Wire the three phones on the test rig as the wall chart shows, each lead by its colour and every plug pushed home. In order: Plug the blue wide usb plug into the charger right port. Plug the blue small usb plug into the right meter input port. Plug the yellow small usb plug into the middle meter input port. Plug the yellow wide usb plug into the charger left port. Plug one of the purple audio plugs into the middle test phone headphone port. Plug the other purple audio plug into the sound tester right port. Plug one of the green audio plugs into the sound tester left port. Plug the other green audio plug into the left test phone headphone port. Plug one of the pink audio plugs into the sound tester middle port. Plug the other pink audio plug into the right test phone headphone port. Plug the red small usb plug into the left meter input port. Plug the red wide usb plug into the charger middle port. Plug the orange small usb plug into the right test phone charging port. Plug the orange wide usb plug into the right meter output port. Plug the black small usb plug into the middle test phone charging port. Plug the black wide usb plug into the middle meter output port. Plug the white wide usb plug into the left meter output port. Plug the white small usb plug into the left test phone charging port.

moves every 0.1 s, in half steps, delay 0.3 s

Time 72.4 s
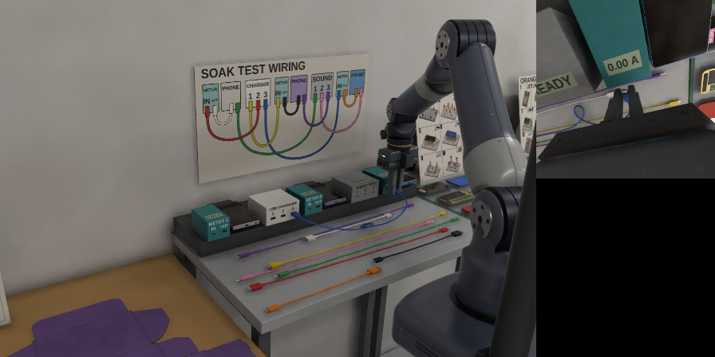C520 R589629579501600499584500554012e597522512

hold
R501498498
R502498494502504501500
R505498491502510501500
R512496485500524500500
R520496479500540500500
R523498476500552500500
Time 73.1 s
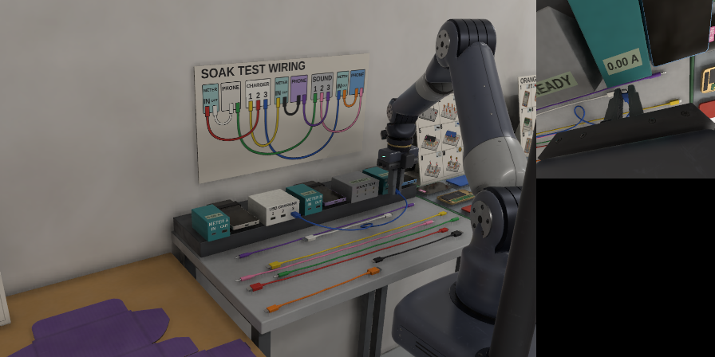C520 R589629579500600500585500552012e597521511

R522502478499560502500
R522504484499564502500
R521508488500566500500
R520510490498566499500
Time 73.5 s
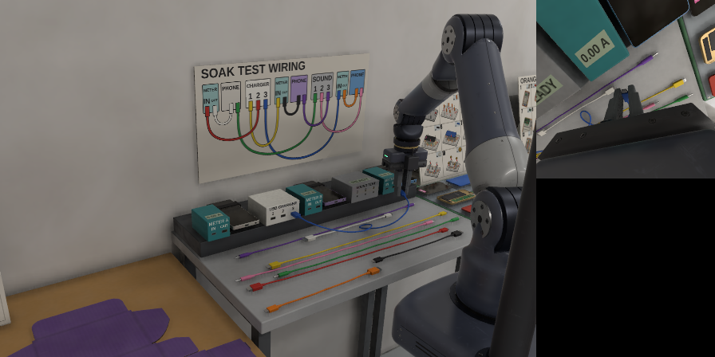C520 R593629574500600500597500522012e598519509

R520512490500566500500
R518518491500564500500
R515524493500558500500
R513530494500546500500
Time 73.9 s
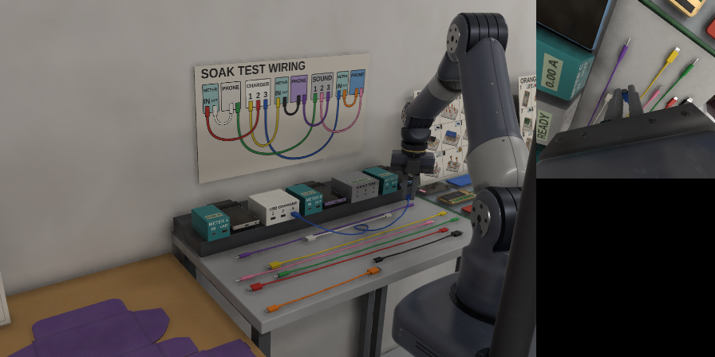C520 R597631572500600499596500472012e601518508

R508534496500530500500
R503534497500518500500
R501530498500510500500
R501518498
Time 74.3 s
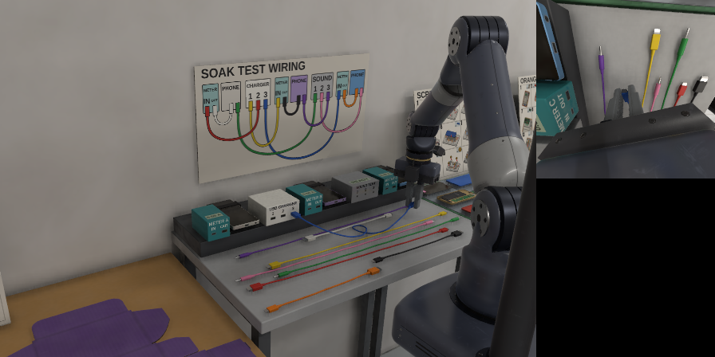C520 R600637571500600500578500437012e602520510

R501508498500502500500
hold
R500498500
hold
